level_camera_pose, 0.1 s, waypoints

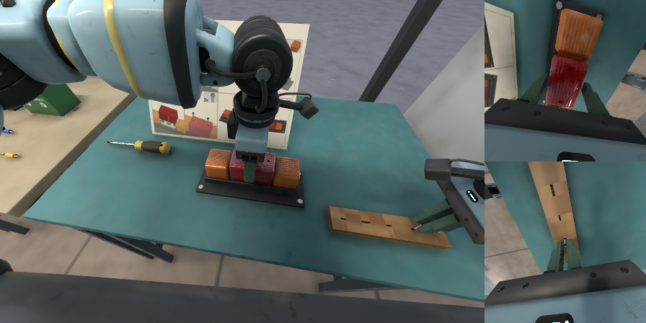R 347 329 109, -1 100 0, 16 0 99, 8. L 20 297 231, -1 100 0, -15 0 -99, 68. Base. Head 4 52. Camera 383, 0 79 62, 100 0 0
R587582277499600500516500599008 L505574308499600500485500401068 B500500500 E500500

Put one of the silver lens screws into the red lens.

R573572282499600500516500599005 L492565313500600501485501401062 B499500500 E499499
